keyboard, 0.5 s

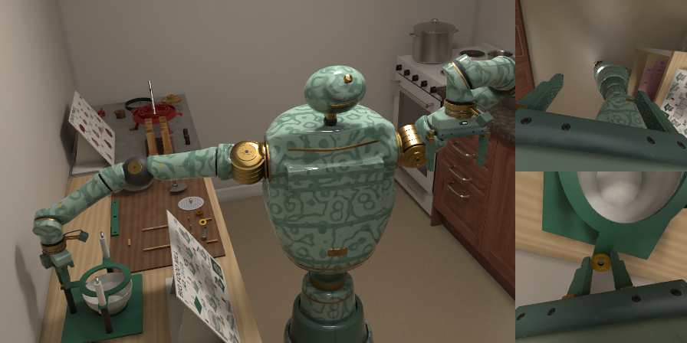R -643 1035 1317, 0 100 0, 65 0 -76, 28. L 425 623 1163, 1 100 -7, -100 0 -10, 110. Base. Camera 1168, -3 47 88, 100 6 0

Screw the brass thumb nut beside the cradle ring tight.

R> z16
